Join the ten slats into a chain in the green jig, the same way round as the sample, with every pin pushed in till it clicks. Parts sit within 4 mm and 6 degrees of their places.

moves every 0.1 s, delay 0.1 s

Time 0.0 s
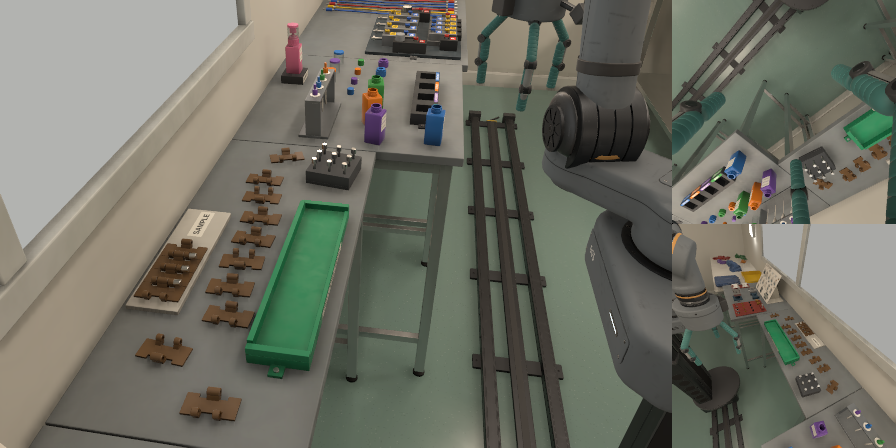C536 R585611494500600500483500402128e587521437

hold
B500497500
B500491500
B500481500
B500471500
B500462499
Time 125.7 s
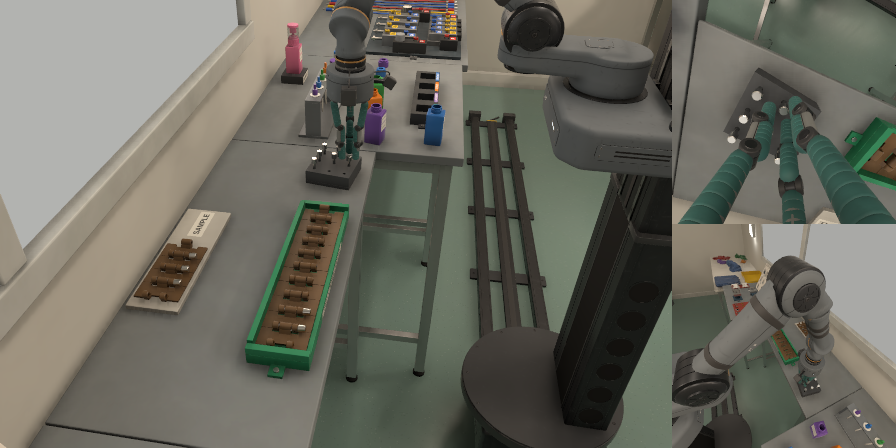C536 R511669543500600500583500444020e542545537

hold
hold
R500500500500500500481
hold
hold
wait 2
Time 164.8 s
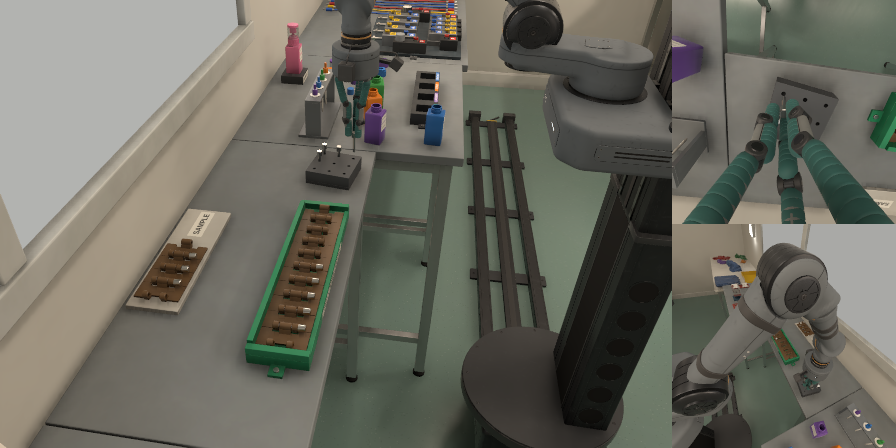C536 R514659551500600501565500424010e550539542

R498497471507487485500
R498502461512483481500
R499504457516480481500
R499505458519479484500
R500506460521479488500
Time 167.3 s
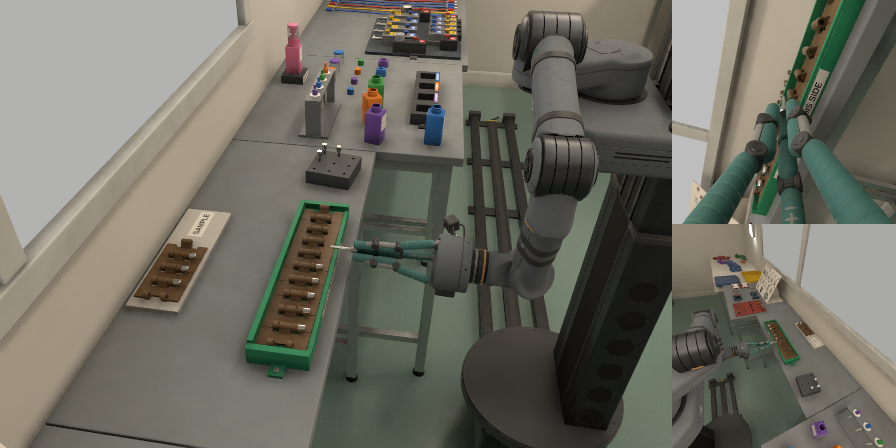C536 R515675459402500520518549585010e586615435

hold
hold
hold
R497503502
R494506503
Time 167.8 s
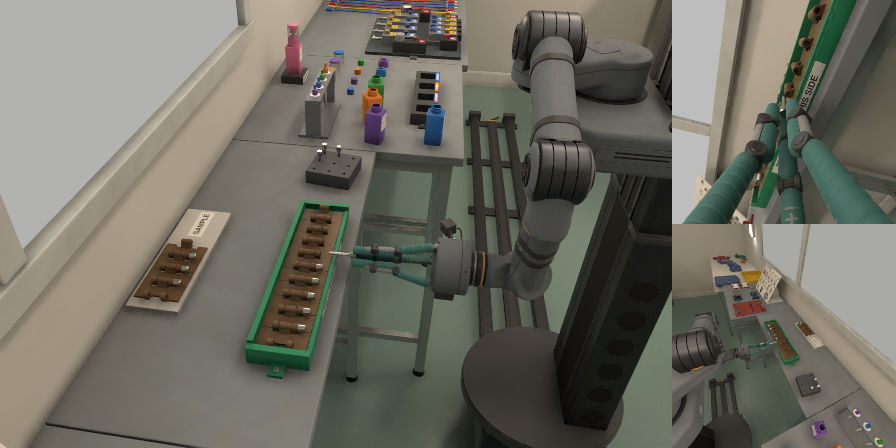C536 R514676459402500517515550585010e586618437

R493505502
R494502501
R494500501
R495500501
R495500501
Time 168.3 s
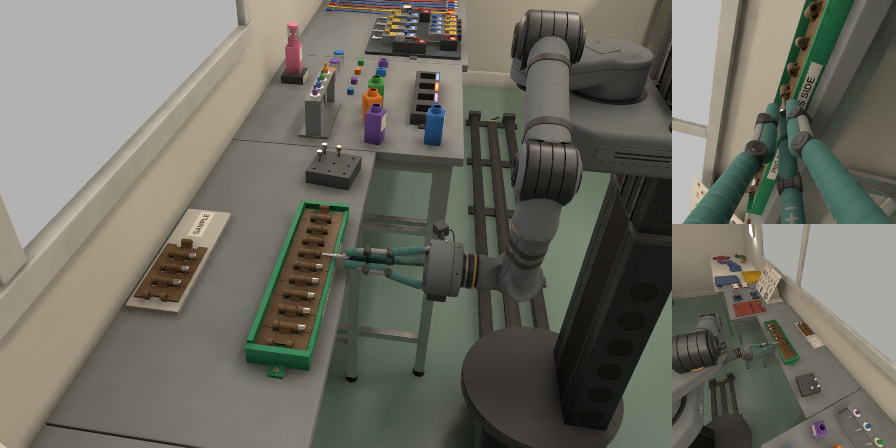C536 R511678460402500518515550585010e583619439

R495500501
R494500501
R494500501
R495500501
R496500501
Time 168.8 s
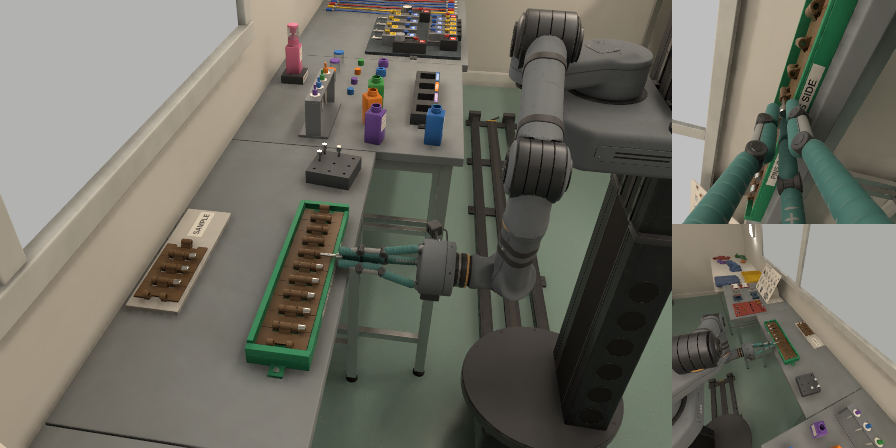C536 R508678460402500518515550585010e580619440

hold
R499500500
hold
hold
R500500500500500500510
R500500500500500500509
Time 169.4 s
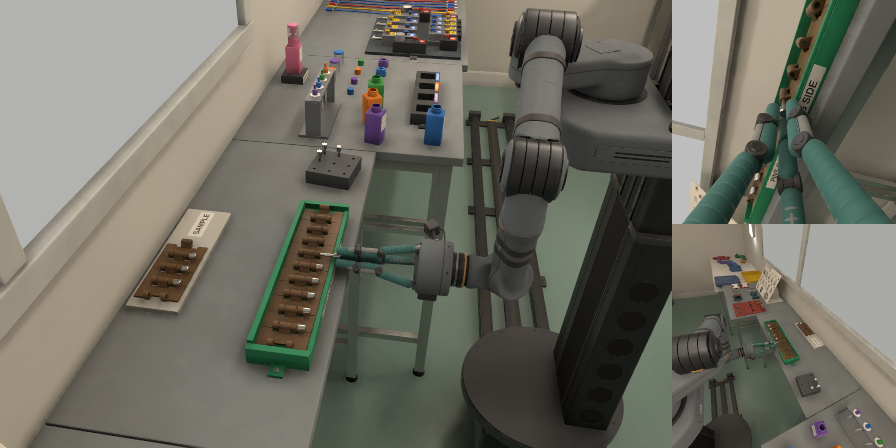C536 R507678460402500518515550585010e578619441

hold
hold
R501500500
R505500499
R508500499
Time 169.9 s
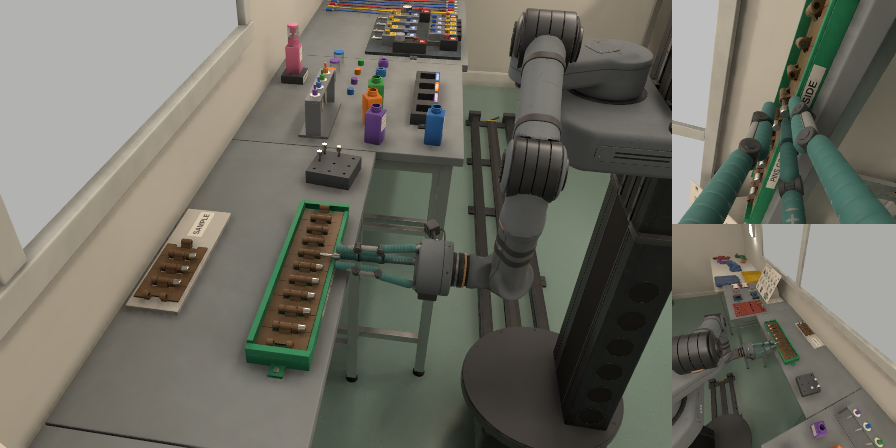C536 R507678460402500518515550585020e578619441

R507499500
R505497503
R503494507
R501492510
R498494508
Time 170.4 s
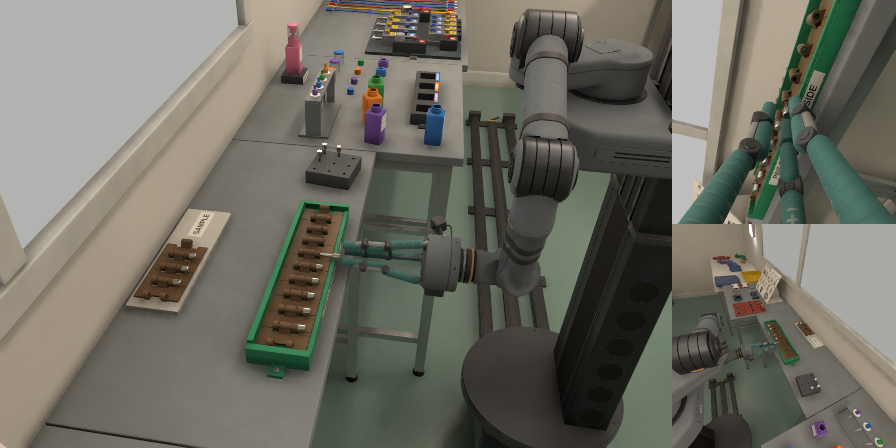C536 R510676462402500518515550585020e581618439

R496498504
R493500502
R490500503
R488500504
R487501505
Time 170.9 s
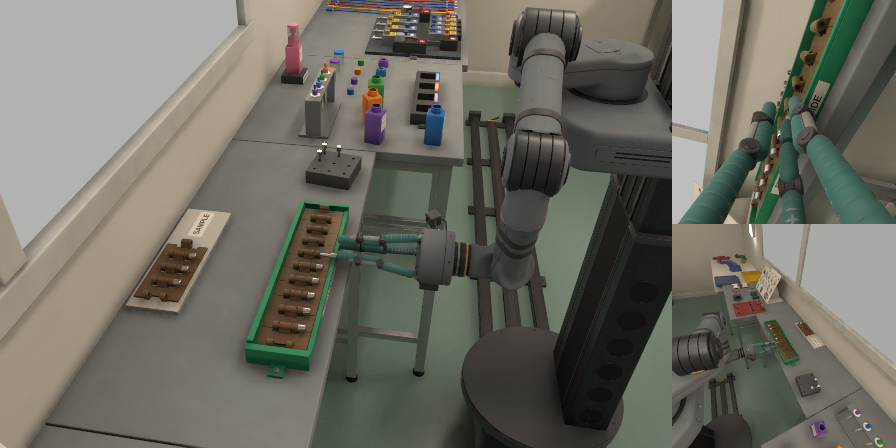C536 R507675464402500517515550585020e578617441

R487501504
R486501504
R488501504
R491501504
hold
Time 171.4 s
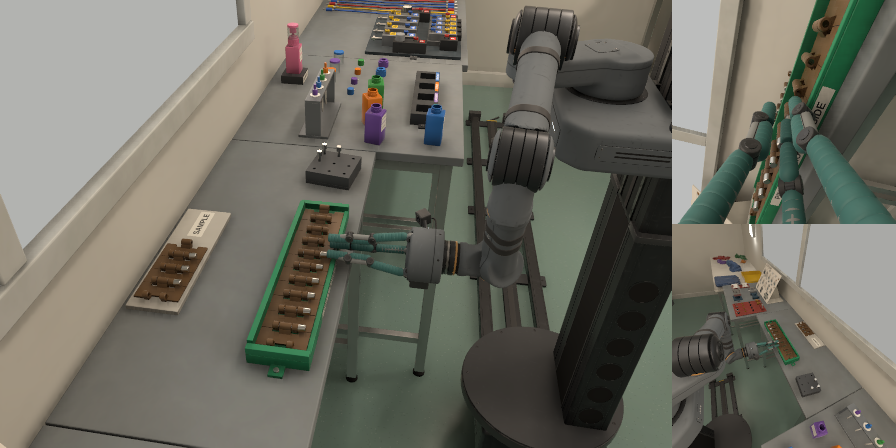C536 R503675465401500517515550585019e574617444

hold
R498501501
R502499500
R505492500
R506484502501503500500
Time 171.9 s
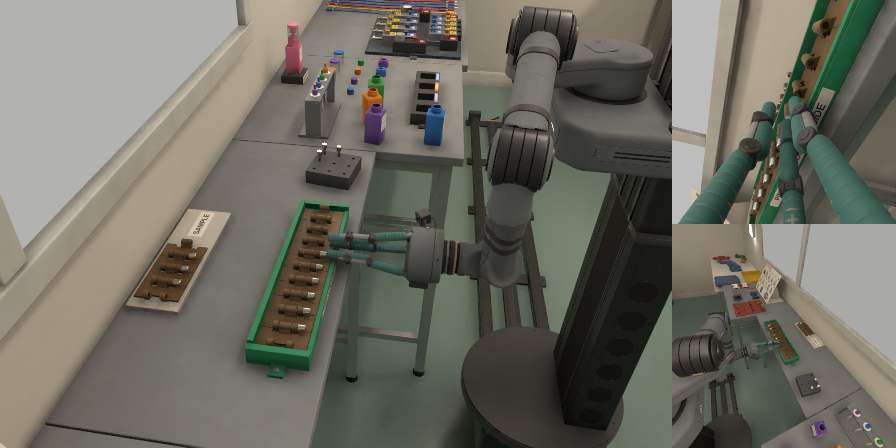C536 R503675465402500517515550585020e574616444

R504483511502510499500
R500487520503519498500
R496493529504526496500
R495497535503530494500
R496498538501531493500
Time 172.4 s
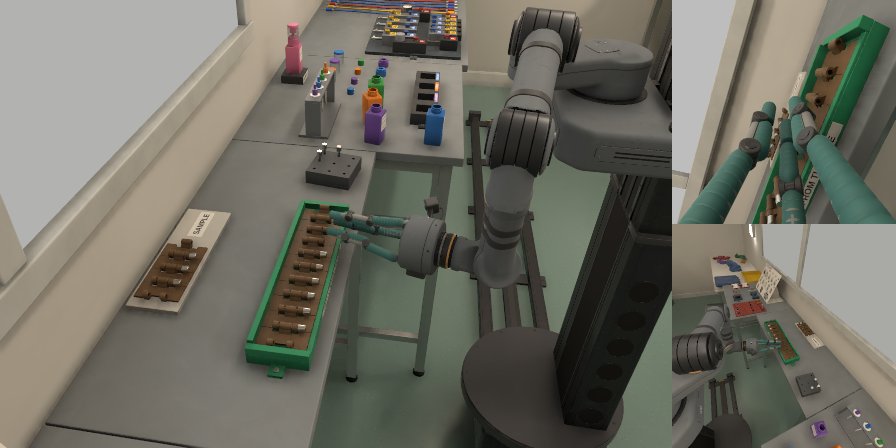C536 R504668475412503547543544579020e571607440

R498498537499530491500
R499498536497530490500
R500498535495530490500
R501497534493529489500
R501496533490527489500
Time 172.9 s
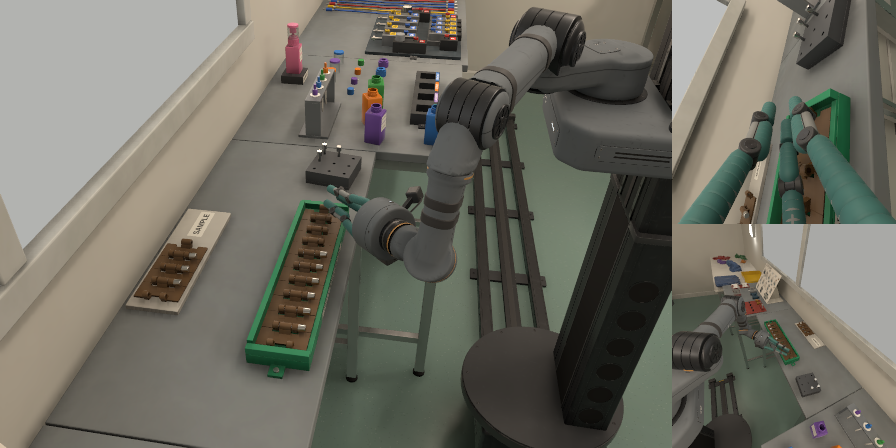C536 R503667493448517584583536543020e553599447

R502496533487527490500
R502497532486527491500
R501496530484526492500
R501496529481524494500
R500496528479523497500
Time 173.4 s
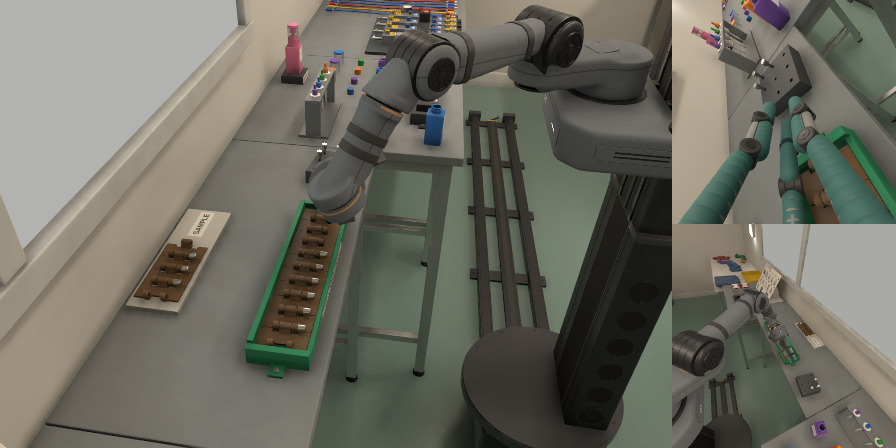C536 R504665512505548588596521483020e536588465

R499496528478522499500
R497496526477521502500
R495496526476520504500
R493496527476519507500
R492496528477519511500
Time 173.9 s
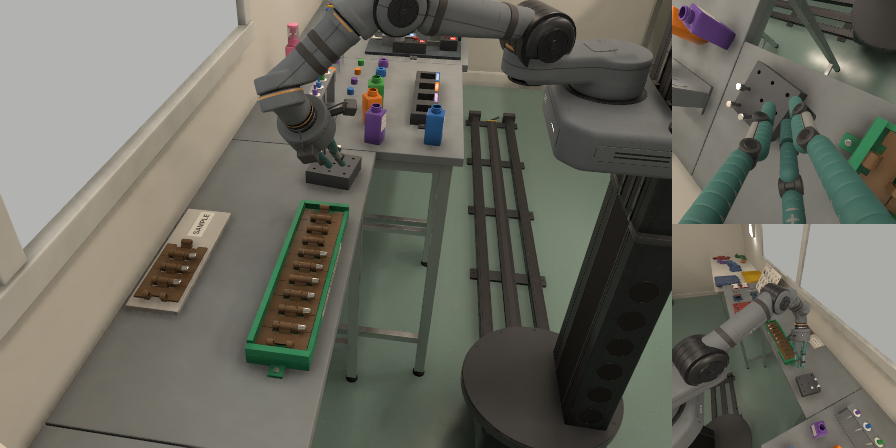C536 R502662527532580551581505441020e527573495

R490497529478518515500
R489498530479517517500
R488500531481516519500
R488503530485514520500
R490504523490511516500
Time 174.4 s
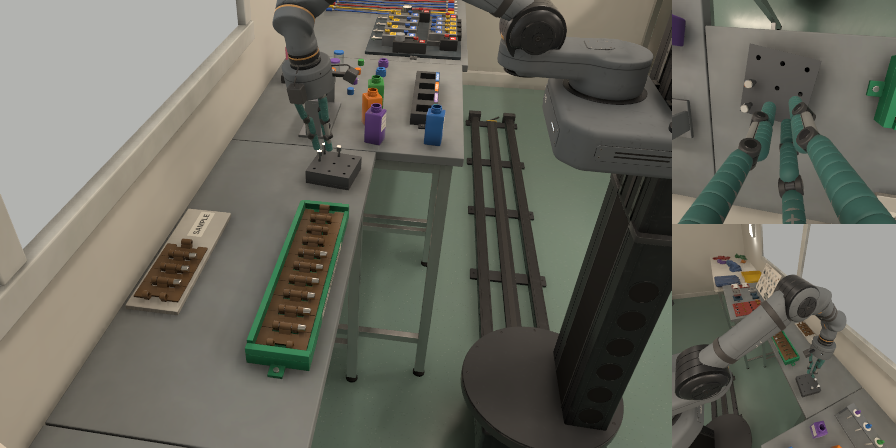C536 R496662543514599509557499418020e533556528

R494503515494507511500
R497502506497503506500
hold
hold
R500500500
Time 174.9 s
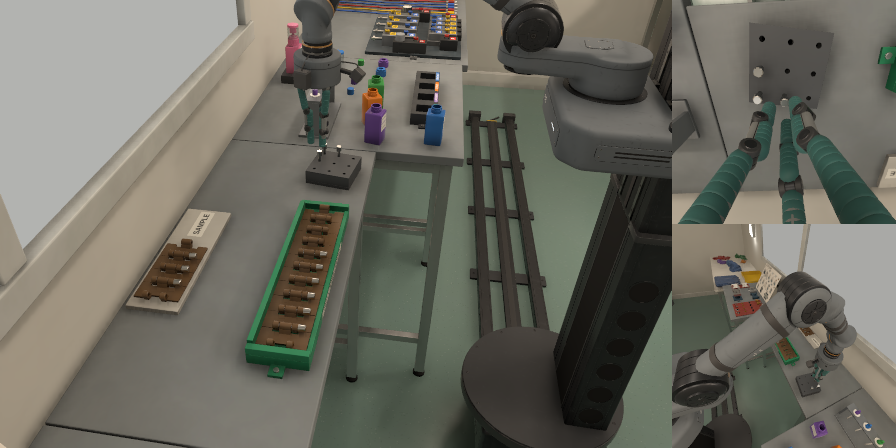C536 R494663549500600500550500413020e538551539

R500501500
R501504500
R501508499
R500511499
R500513499
R500512500
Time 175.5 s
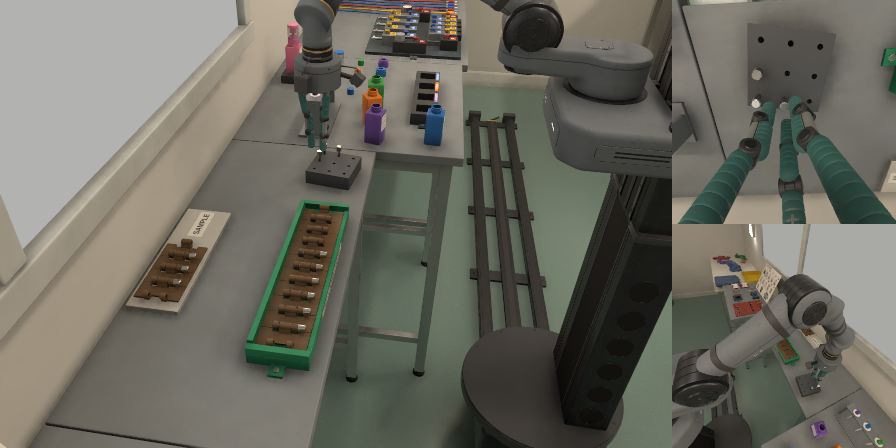C536 R494666549500600500550500413020e537552539

R500509500
hold
R500501500
hold
R500500500500500499480
